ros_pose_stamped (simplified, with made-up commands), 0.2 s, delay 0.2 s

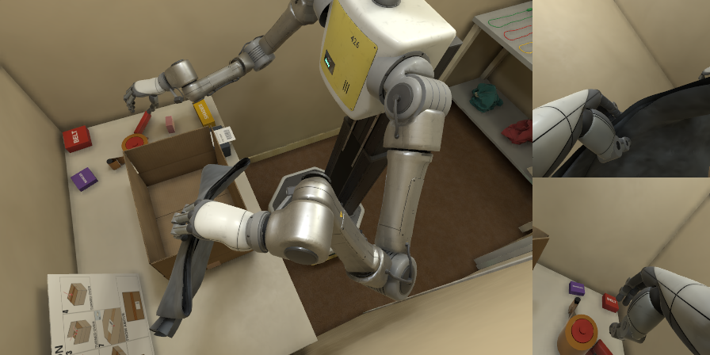R 719 -315 1020, 41 -9 -91, 89 -19 42, 40, tips 14 22 134, 25 78 135, 6 79 135, -11 80 132. L 606 333 1327, 42 -25 -87, -74 46 -49, 19, tips 16 -35 133, 24 -70 135, 6 -70 135, -12 -70 131. Base. Camera 564 565 1886, -19 -46 -87, -94 34 2
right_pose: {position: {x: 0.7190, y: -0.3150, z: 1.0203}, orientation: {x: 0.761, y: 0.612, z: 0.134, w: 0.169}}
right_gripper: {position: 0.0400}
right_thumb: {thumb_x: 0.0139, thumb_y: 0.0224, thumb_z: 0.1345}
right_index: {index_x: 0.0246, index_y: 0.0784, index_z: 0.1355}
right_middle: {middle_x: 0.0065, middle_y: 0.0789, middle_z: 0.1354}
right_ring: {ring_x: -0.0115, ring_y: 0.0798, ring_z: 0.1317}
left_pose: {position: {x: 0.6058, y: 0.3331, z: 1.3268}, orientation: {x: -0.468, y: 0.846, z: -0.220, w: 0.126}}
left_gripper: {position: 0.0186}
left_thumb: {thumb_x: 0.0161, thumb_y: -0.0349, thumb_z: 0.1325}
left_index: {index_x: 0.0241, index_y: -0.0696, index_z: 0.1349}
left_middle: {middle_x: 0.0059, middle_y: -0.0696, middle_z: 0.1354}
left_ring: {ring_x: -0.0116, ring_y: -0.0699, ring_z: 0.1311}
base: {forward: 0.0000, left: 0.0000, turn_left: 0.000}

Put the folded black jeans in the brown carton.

right_pose: {position: {x: 0.7189, y: -0.3153, z: 1.0202}, orientation: {x: 0.761, y: 0.612, z: 0.134, w: 0.169}}
right_thumb: {thumb_x: 0.0136, thumb_y: 0.0226, thumb_z: 0.1345}
right_index: {index_x: 0.0246, index_y: 0.0782, index_z: 0.1357}
right_middle: {middle_x: 0.0065, middle_y: 0.0788, middle_z: 0.1346}
right_ring: {ring_x: -0.0115, ring_y: 0.0797, ring_z: 0.1317}
left_pose: {position: {x: 0.6014, y: 0.2493, z: 1.3302}, orientation: {x: -0.491, y: 0.830, z: -0.227, w: 0.136}}
left_gripper: {position: 0.0037}
left_thumb: {thumb_x: 0.0191, thumb_y: -0.0689, thumb_z: 0.1165}
left_index: {index_x: 0.0223, index_y: -0.0488, index_z: 0.1269}
left_middle: {middle_x: 0.0058, middle_y: -0.0550, middle_z: 0.1290}
left_ring: {ring_x: -0.0115, ring_y: -0.0645, ring_z: 0.1294}
base: {forward: 0.0000, left: 0.0002, turn_left: 0.000}
